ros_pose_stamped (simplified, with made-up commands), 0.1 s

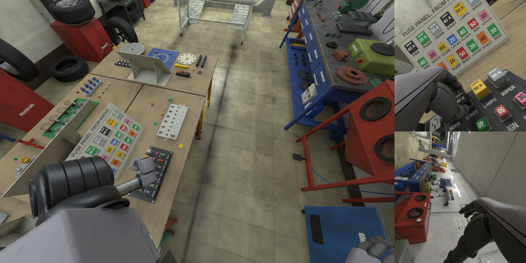R 509 -375 1269, 72 -62 -30, 67 53 52, 96, tips 15 -12 123, 26 105 124, 5 106 125, -16 106 122, -40 102 103. L 70 457 902, 2 5 -100, 57 -82 -3, 22, tips 15 -28 124, 22 -65 125, 5 -65 124, -12 -42 56, -28 -39 51. Base. Camera 201 51 1763, 31 38 -87, 78 -63 0
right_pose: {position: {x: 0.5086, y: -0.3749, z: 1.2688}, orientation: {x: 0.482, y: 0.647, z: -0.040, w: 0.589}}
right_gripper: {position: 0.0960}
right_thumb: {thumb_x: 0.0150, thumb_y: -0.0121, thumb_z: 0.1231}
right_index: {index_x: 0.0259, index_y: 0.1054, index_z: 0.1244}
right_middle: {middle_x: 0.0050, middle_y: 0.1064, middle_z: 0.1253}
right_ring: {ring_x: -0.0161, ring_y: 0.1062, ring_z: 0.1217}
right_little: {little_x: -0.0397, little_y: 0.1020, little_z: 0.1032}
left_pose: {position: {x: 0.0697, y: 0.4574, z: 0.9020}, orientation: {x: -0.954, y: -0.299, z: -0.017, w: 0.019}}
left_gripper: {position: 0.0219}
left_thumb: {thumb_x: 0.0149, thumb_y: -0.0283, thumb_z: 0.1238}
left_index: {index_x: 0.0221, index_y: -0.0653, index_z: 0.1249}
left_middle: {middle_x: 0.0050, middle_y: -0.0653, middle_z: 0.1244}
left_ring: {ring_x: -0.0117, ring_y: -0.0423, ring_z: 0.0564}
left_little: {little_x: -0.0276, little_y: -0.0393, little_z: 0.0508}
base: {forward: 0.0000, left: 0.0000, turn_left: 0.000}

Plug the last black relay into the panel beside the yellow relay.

right_pose: {position: {x: 0.5086, y: -0.3758, z: 1.2694}, orientation: {x: 0.482, y: 0.647, z: -0.041, w: 0.589}}
right_thumb: {thumb_x: 0.0150, thumb_y: -0.0120, thumb_z: 0.1231}
right_ring: {ring_x: -0.0161, ring_y: 0.1062, ring_z: 0.1218}
left_pose: {position: {x: 0.0693, y: 0.4570, z: 0.8996}, orientation: {x: -0.954, y: -0.300, z: -0.016, w: 0.018}}
left_gripper: {position: 0.0085}
left_thumb: {thumb_x: 0.0154, thumb_y: -0.0313, thumb_z: 0.1228}
left_index: {index_x: 0.0221, index_y: -0.0638, index_z: 0.1244}
left_middle: {middle_x: 0.0050, middle_y: -0.0633, middle_z: 0.1235}
left_ring: {ring_x: -0.0116, ring_y: -0.0424, ring_z: 0.0563}
left_little: {little_x: -0.0276, little_y: -0.0403, little_z: 0.0509}
base: {forward: 0.0001, left: 0.0000, turn_left: 0.000}
